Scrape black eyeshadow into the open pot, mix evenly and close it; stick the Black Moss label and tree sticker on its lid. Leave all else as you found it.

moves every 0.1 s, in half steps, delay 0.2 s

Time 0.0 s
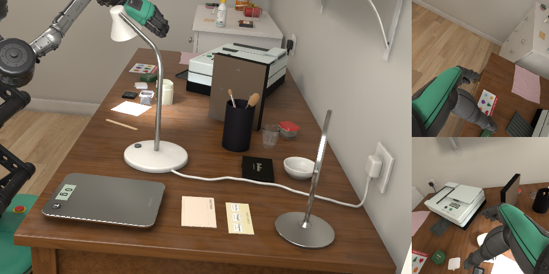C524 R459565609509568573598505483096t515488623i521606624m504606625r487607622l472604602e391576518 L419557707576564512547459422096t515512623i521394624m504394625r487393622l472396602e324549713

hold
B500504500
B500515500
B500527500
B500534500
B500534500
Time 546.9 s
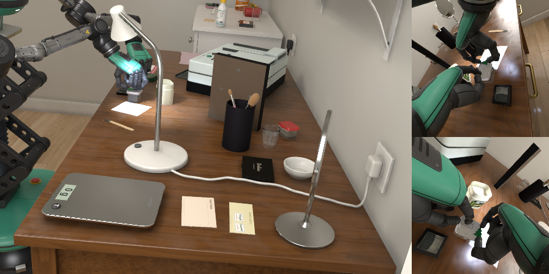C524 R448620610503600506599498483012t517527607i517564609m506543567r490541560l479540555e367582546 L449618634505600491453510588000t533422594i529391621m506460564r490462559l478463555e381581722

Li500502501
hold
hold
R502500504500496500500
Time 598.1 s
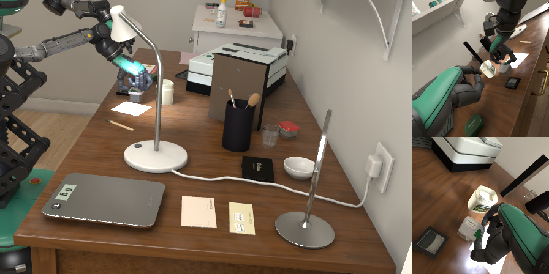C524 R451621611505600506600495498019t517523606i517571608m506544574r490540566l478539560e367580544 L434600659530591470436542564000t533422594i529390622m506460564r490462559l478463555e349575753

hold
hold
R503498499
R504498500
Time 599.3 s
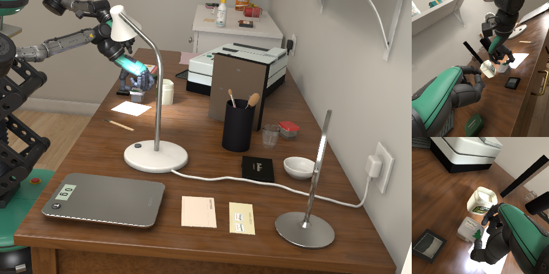C524 R452621611505600506600495498019t517523606i517571608m506544574r490540566l478539560e368580545 L434600659530591470436542564000t533422594i529390622m506460564r490462559l478463555e349575753

hold
Rt501500501
hold
hold
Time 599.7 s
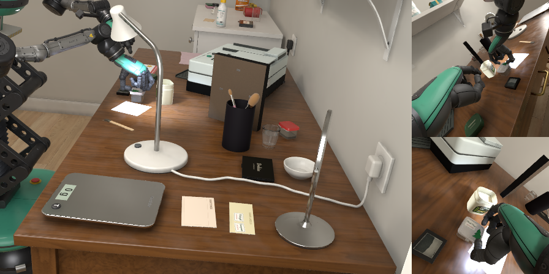C524 R452621611505600506600495498019t517523606i517571608m506544574r490540566l478539560e368580545 L434600659530591470436542564000t533422594i529390622m506460564r490462559l478463555e349575753

hold
hold
Rt500500499
hold
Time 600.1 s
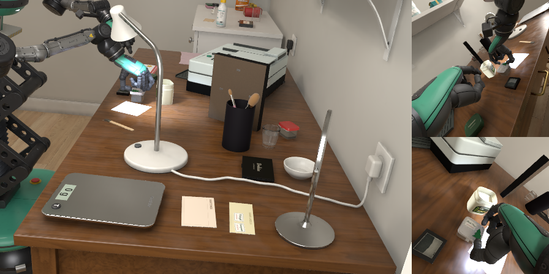C524 R452621611505600506600495498019t517523607i517571608m506544574r490540566l478539560e368580545 L434600659530591470436542564000t533422594i529390622m506460564r490462559l478463555e349575753

hold
hold
hold
hold
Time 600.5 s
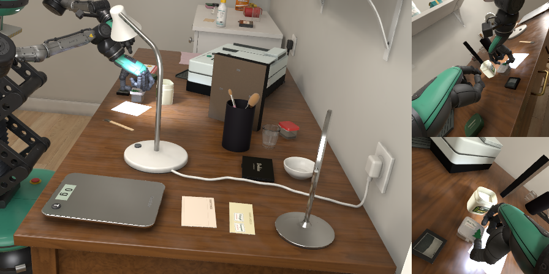C524 R452621611505600506600495498019t517523606i517571608m506544574r490540566l478539560e368580545 L434600659530591470436542564000t533422594i529390622m506460564r490462559l478463555e349575753

hold
hold
hold
hold
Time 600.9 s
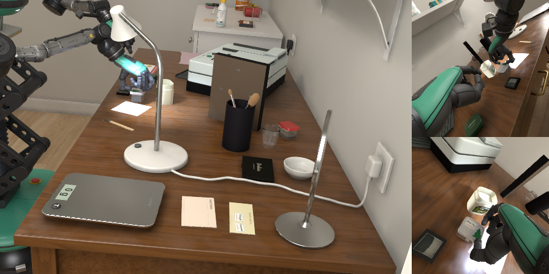C524 R452621611505600506600495498019t517523606i517571608m506544574r490540566l478539560e368580545 L434600659530591470436542564000t533422594i529390622m506460564r490462559l478463555e349575753

hold
hold
hold
hold
